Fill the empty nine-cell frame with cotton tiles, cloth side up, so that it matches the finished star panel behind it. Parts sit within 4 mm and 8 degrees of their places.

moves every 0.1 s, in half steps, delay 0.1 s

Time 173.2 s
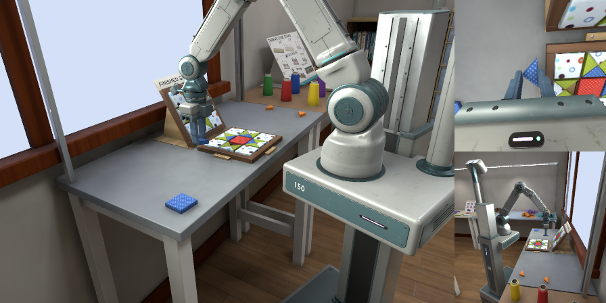C524 R478601498499600500553500585027e532480471

R606506543501504498500
R591510537
R564516525
R537518515
R517516507
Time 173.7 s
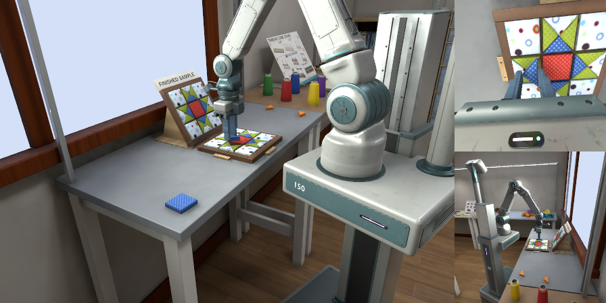C524 R501603506500600500555500583027e544475474

R505512504
hold
R500502500
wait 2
R500504500498502501504
R502508501
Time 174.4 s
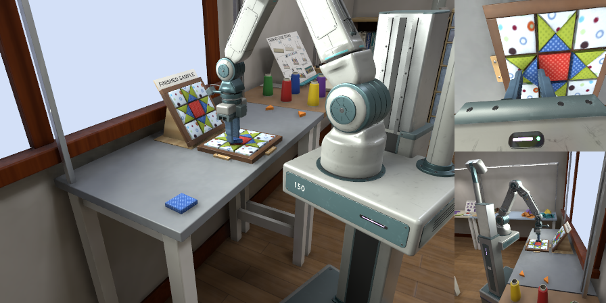C524 R502605507500600500555500584027e544476476

R501512502
R502514501500502500500
R499512498
R497508497
R497504497
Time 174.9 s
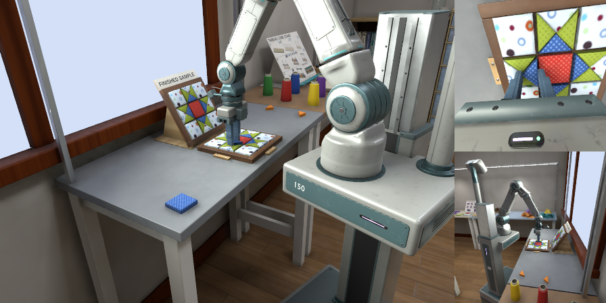C524 R503608507500600499556501583027e543477478

R499504498500500500510
R501502498500500500508
hold
hold
hold
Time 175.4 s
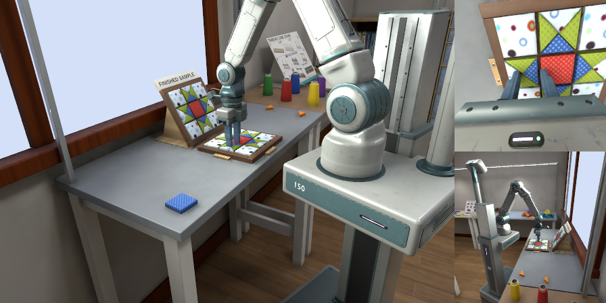C524 R502609507500600499556501583035e542478478

hold
R500484500
R501464502502500501540
R508432507502500501540
R516408511500500500540
R524386517500500500535
